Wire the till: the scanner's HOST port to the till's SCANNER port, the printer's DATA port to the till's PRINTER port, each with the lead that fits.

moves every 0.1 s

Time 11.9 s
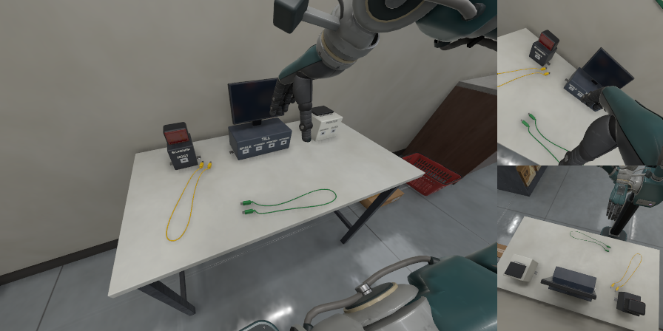C543 R519540329500600500461500592096t515488623i521606624m504606625r487607622l472604602e602515276

R499499498
B500498500
B501493502
R500500499 B502486503
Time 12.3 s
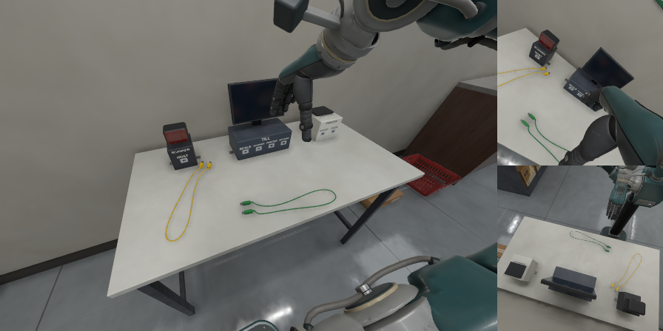C543 R519540329500600500461500592096t515488623i521606624m504606625r487607622l472604602e603515276

B504478505
B505471506
B506464508
B506459509
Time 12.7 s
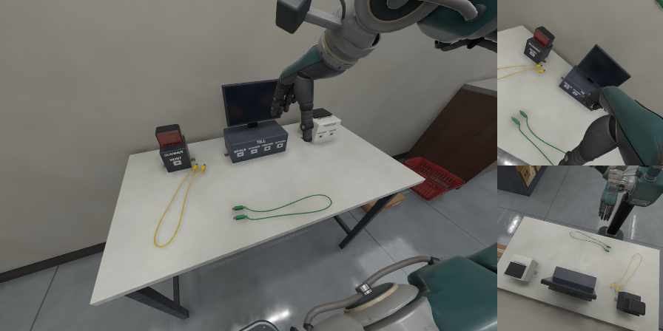C543 R519540329500600500461500592096t515488623i521606624m504606625r487607622l472604602e602515275

B507455510
B508452510
B508449511
B508448511
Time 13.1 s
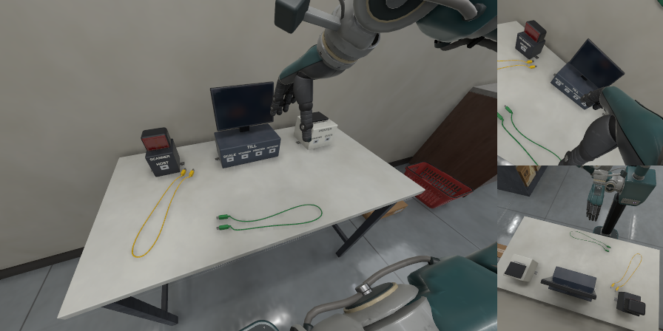C543 R519540329500600500461500592096t515488623i521606624m504606625r487607622l472604602e601515274

B508448512
B508448511
B508450511
B508453510
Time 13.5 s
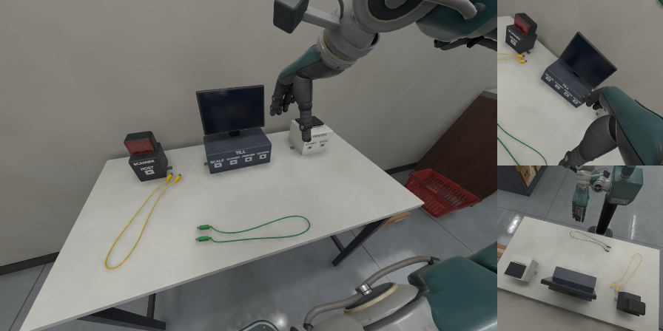C543 R519541329499600500461500592096t515488623i521606624m504606625r487607622l472604602e600515275

B507457510
B506462508
B505468507
B504474505
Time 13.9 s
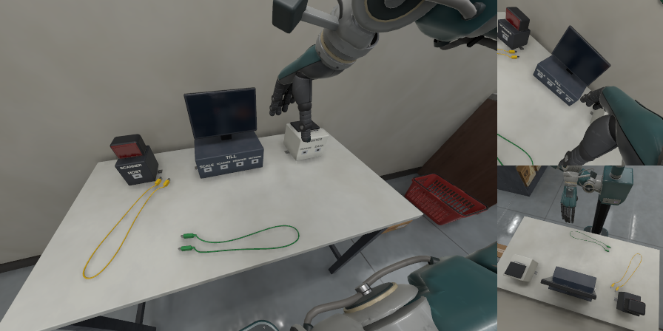C543 R518541328499600500461500592096t515488623i521606624m504606625r487607622l472604602e602514276

B503481505
B502488503
hold
hold
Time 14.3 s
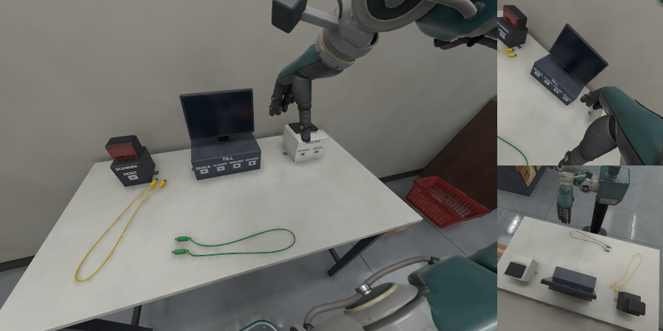C543 R518540328499600500461500592096t515488623i521606624m504606625r487607622l472604602e602514276

hold
hold
hold
hold
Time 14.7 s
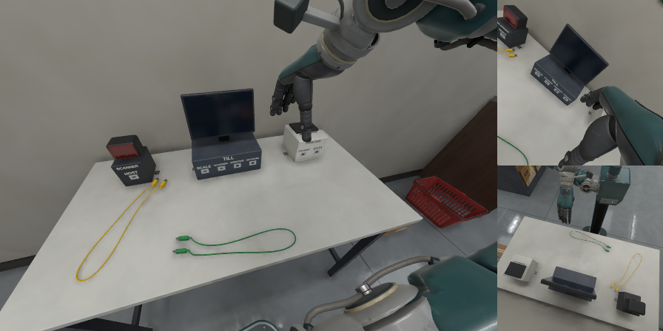C543 R519541329499600500461500592096t515488623i521606624m504606625r487607622l472604602e602515276

hold
hold
R499499498
R499495498e502498500
R499487499e502490500
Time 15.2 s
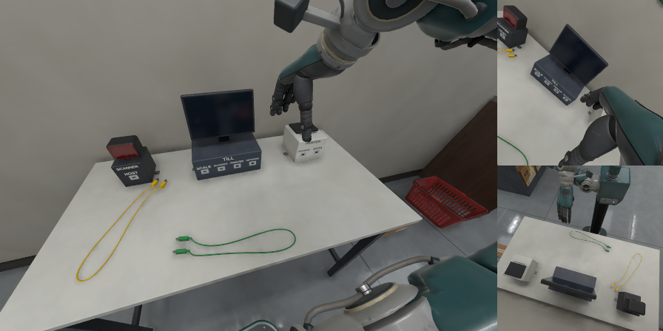C543 R519540329499600500461500592096t515488623i521606624m504606625r487607622l472604602e602515276

R499478499e501483500
R499473498e500480500
R499475498e501480500
R500477498e502481500
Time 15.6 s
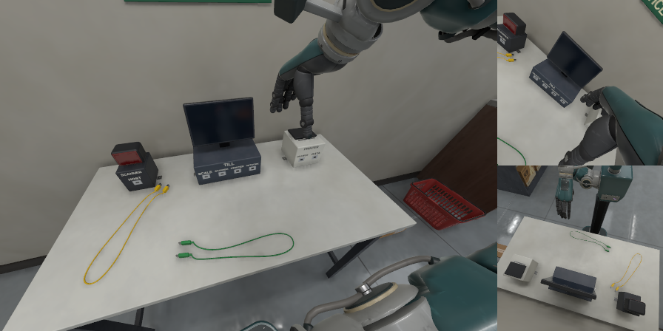C543 R519539329500600500461500592096t515488623i521606624m504606625r487607622l472604602e602515276

R500478499e502481500
R499477499e502481500
R499478499e502481501
R499480498e503482501
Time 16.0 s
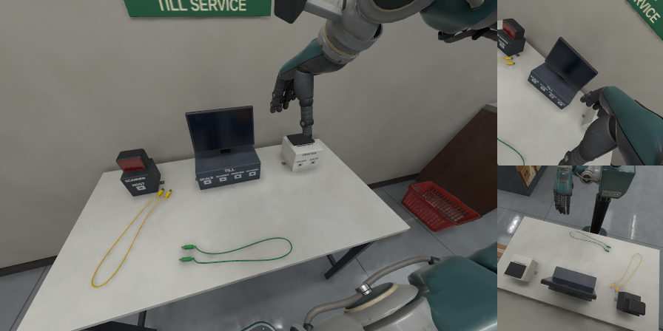C543 R519539329500600500461500592096t515488623i521606624m504606625r487607622l472604602e602515276

R499485498e504486501
Re503494501
hold
hold
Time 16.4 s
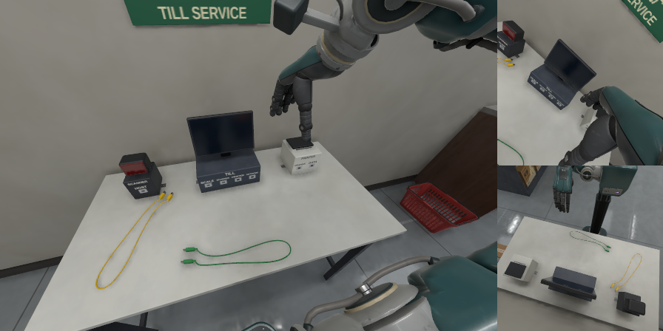C543 R519541329499600500461500592096t515488623i521606624m504606625r487607622l472604602e602515276

hold
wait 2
Rr500499500
Ri501500500m501500500r500480501l501492504
Ri502500500m502500500r501448487l503463506
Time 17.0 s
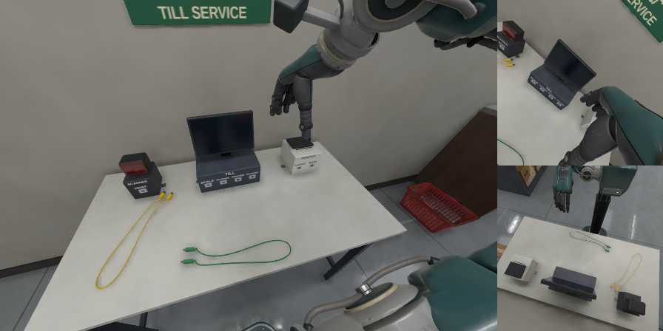C543 R519540329499600500461500592096t515488623i522605624m504606625r487594623l472599605e602515276

Rr502437457l507439486
Ri502500500r502458447l506446460
Rr502485460l505473455
Rr501499487l501496473
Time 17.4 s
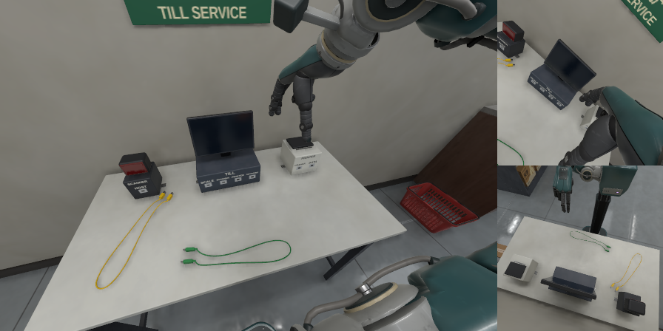C543 R519540329499600500461500592096t515488623i524605624m506606625r490540569l479538567e602515276

Rr500500498l500500491
R500503499t500502501i500494501m500497500r500500497l500500495
R506520503500501501500t500508501i500489501m500492500
R512539508500502502500t500511501i500486501m500488500
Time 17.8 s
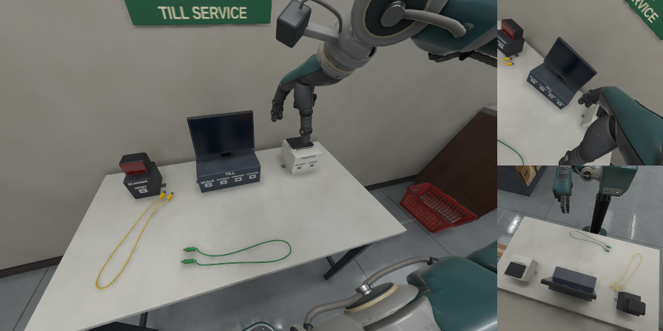C543 R521546330499600500462499593091t515493624i524597626m506601625r490540566l479539560e604517277

R515551511499502502500t500512501i500488500m500488500
R513552511500503502500t500512500i500489500m500488500
R510553509500503502500t500512500i500489500m500488500
R507553508500503503500t500512500i500489500m500488500
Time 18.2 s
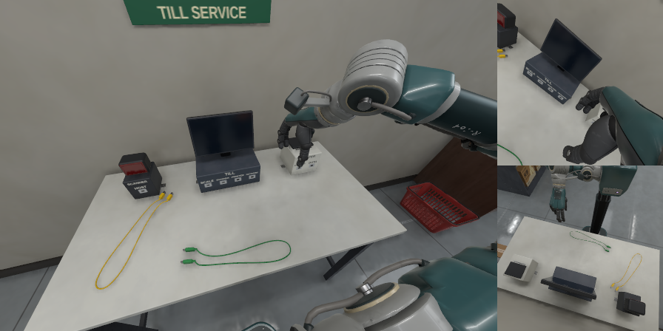C543 R525567335495600499466499594061t515508624i524582626m506585625r490540566l479539560e610538281

R505554507500504503500t500512500i500488500m501488500
R503554506500504503500t500511500i500488500m501488500e498583507
R499554504500504503500t500510500i500494500m500488500e496576499
R495554501500504504500t500509500i500495500m500495500
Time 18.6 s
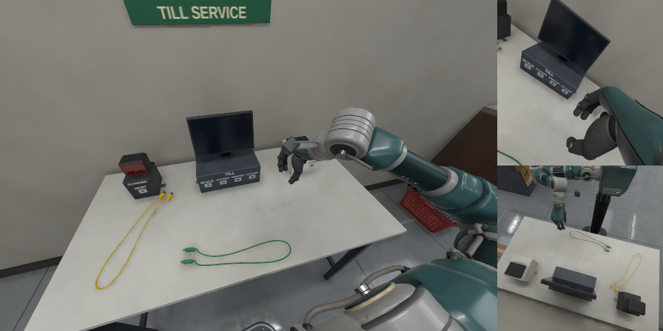C543 R526590338490599499471498596034t515521625i524570626m506571625r490540566l479539560e610568284

R488553498500505504500t500503500m500495500
R482550495500505504500t500504500
R474546491500504503500t500503499i500497499m500497499e493521501
R467542488500504504500t501513497i499493498m499494498r500501498l500501498e485532506
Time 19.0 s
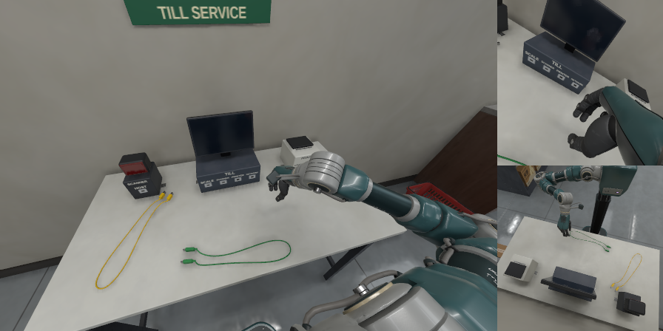C543 R518610336484599499477497597025t515526624i524566625m506567625r490540566l479539560e608582282

R460534484501505505500t500501500i499500500m499500500r500501500l500501500e474547509
R456528480500505504500i500502501m500501501e465555511
R452520478500505504500r500500501e457555512
R451515478500504504500e451550512
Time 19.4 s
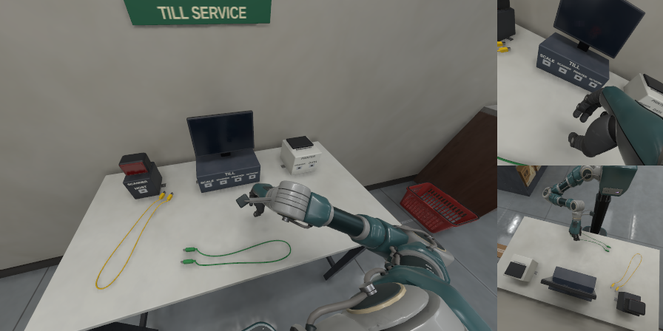C543 R500621328478597500484496599025t515527624i524567626m506567625r490541566l478540560e593603287

R452512478501504504500e451544508
R454511477501504503500e458527515
R459509479501503503500e474493533
R466508483500502503500e487465549
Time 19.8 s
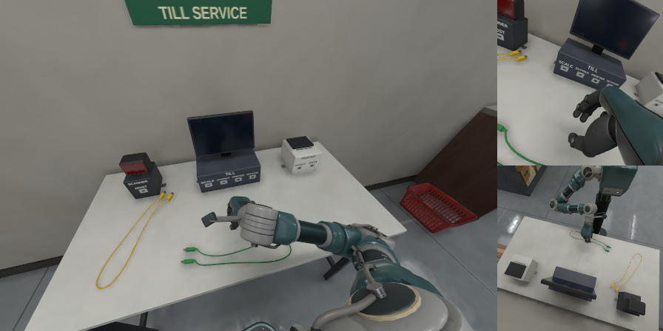C543 R482625320473596503489494599025t515526624i524567626m506567625r490541566l478540560e576614295

R472509486500502502500e487454553
R471511485499502502500e475455551
R466513483499503502500e462460548
R462515482499503502500e451468540
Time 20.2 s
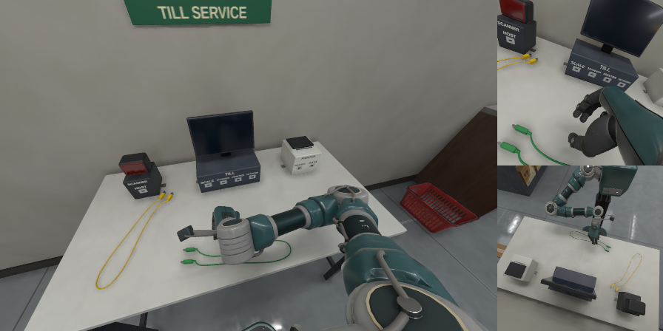C543 R469630314470595504493494600025t515526624i524567626m506567625r490541566l478540560e564597315

R459519482500502502500e443476530
R459524482500502502500e442484521
R468525486e453488513
R479521492500501501500e468490507
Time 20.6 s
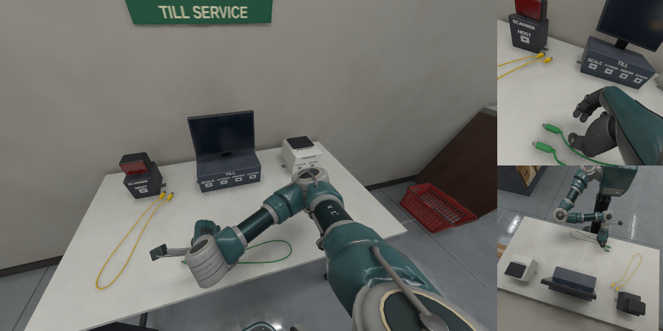C543 R455639308468595505496493600025t515526624i524567626m506567625r490541566l478540560e542590325

R490513497e485493503
hold
hold
hold
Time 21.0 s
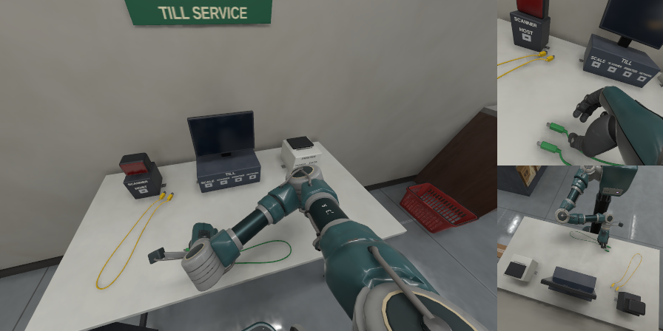C543 R453642308467594505496493600025t515526624i524567626m506567625r490541566l478540560e538588325

hold
hold
R499499497
R498499496
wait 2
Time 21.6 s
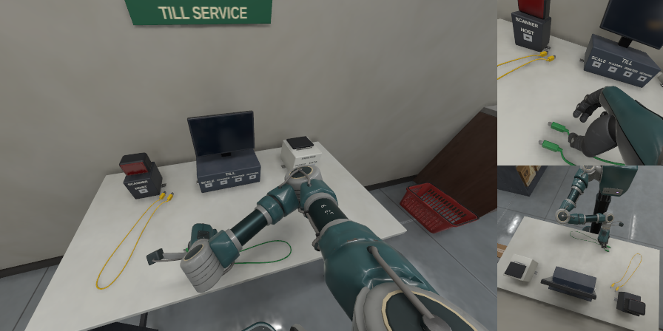C543 R453642307467594505496493600025t515526624i524567626m506567625r490541566l478540560e537589325

hold
R494511502e495497502
R489521505500499500500e488493503
R486527505500498500500e483490504
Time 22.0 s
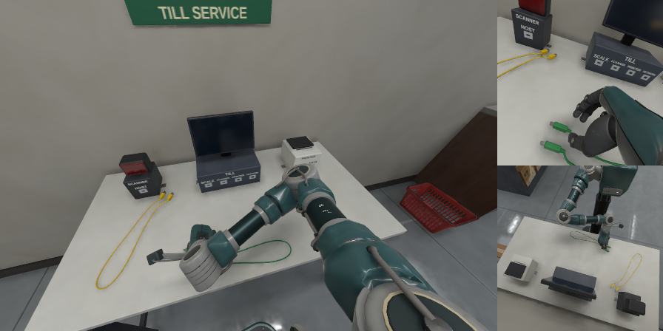C543 R451646308467594505496493600025t515526624i524567626m506567625r490541566l478540560e535587326

R488525503e482489504
R491522501500499500500e483492502
R493518501e487495501
R495514501e489497500
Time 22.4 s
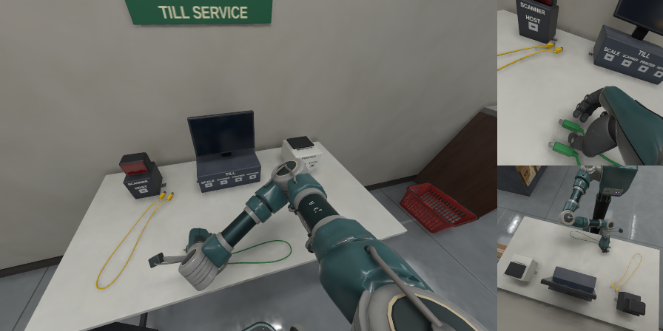C543 R447655310467594504494493600025t515526624i524567626m506567625r490541566l478540560e528584327

R495511500e491498500
R497506499e495499500
R499504498
Rm500501500
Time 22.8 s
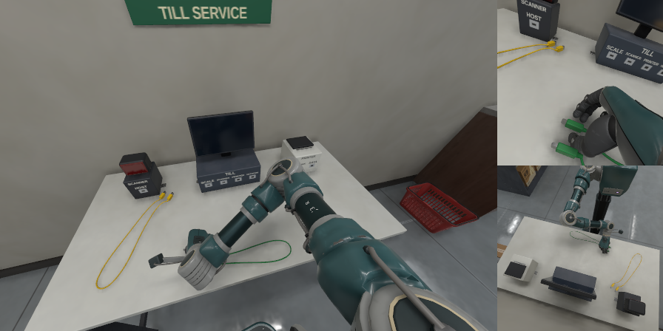C543 R446657310467594504494493600025t515527624i524567626m506567625r490541566l478540560e525583327

hold
Rt500502501i500496500m500498501
R500502498t500504501i500494500m500496501
R500501498t500504500i500494499
R500501498500501500500t500507500i500494500m500495500
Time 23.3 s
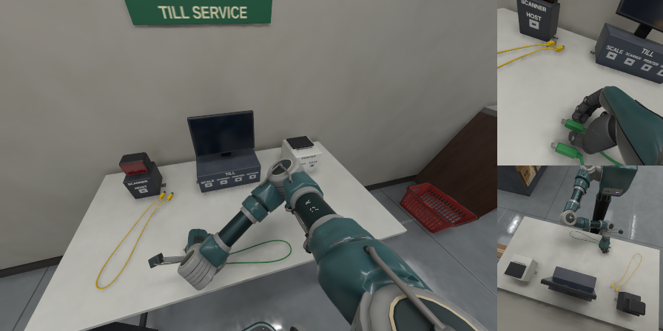C543 R446657310467594504494493600017t515530625i524561625m507564625r490541566l478540560e525583327

Rt500507500i500494500m500494500
Rt500505500
Rt500506500i500494500m500495500
Rt500501499i500499499m500495500
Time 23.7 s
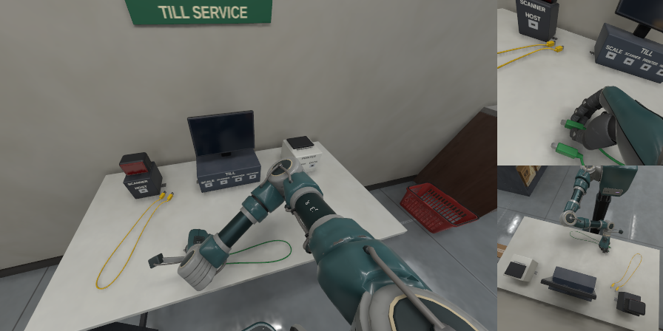C543 R446657310467594505495493600007t515535625i524557626m507559625r490541566l478540560e525583327

Rt500501499m500495500
Rt500507498i499495498m499498499
R500501497t501515496i499492498m499497498r500500498l501500498
R500497497t502522493i498489497m499494496r500500497
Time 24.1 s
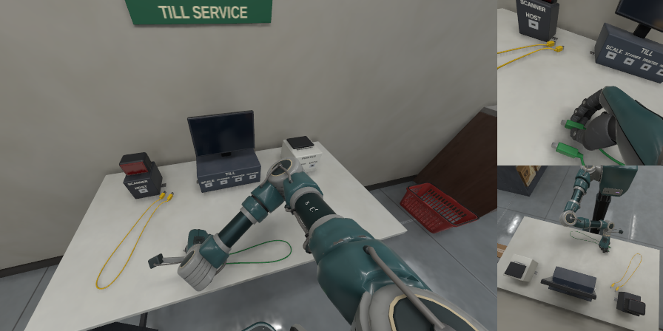C543 R446657310467594505495493600005t515536625i525556626m506558625r490541565l479540559e525583327

R500492498t502522492i497489496m499492496l501500497
R499485499t502518494i497490497r500500497
R499480499t502515495i498491497m500494497r500500497l500500498
R499475499r500500497l500500498
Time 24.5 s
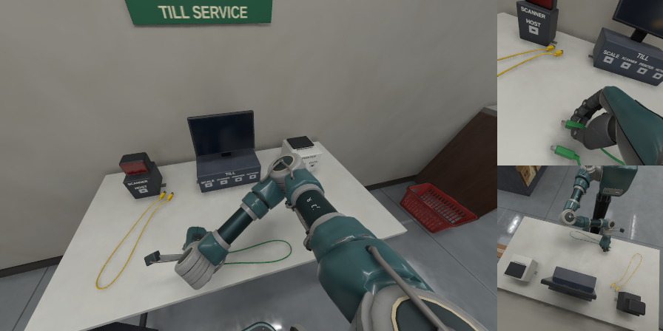C543 R446650310467594504495494600005t514537625i524556626m506558625r490540561l479540556e526580328

R500473499t503515495r500500497l500500498
R500481499r500500497l500501498
hold
R499499499r500501498l500501498
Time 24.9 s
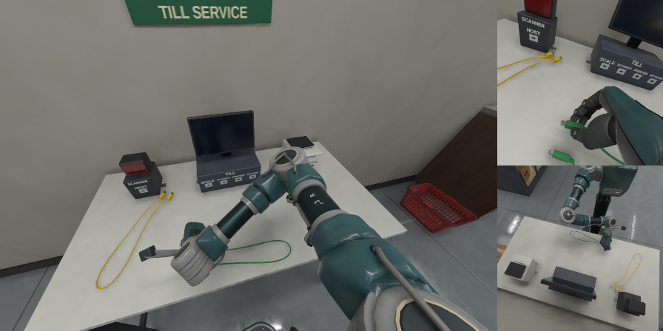C543 R446644310467594504495494600005t514537625i525555626m507558625r490541558l479541553e526576329

hold
R500499500499501500500
R506497508494505499500r499501499l500501498
R512495517489510499500
R515494520486513500500t503516494i497491496m499493497r499501499
